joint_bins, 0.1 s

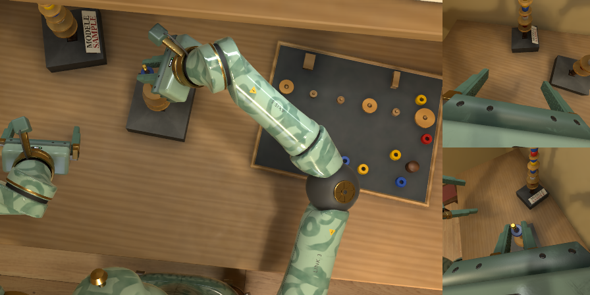R joints 120 17 -73 73 -94 82 -43, 628 52 272, 14 69 -71, 98 -20 0, 21. L joints 149 54 -103 138 117 -117 118, 504 249 218, 64 24 -73, 8 -97 -24, 110. Torso joints 147. Base. Camera 323 -120 1154, 19 2 -98, 10 -100 0

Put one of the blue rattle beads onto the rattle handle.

121 130 126 134 125 121 131 41 128 128 128 128 128 128 128 255 128 128 128 128
